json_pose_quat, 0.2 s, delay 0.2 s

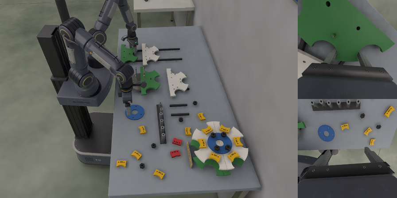R 362 -376 1094, 0 0 -100, 19 -98 0, 110. L 265 452 843, 0 0 -100, -61 79 0, 66. Base. Camera 550 -1182 2036, -6 67 -74, 100 8 -1
{"right": {"position": [0.362, -0.376, 1.094], "rotation": [0.002, -0.996, -0.095, 0.001], "gripper": 0.110}, "left": {"position": [0.265, 0.452, 0.843], "rotation": [0.000, -0.322, 0.947, -0.002], "gripper": 0.066}, "base": [0.000, 0.000, 0.000]}

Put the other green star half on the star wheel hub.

{"left": {"position": [0.275, 0.447, 0.876], "rotation": [0.000, -0.318, 0.948, -0.001], "gripper": 0.054}}
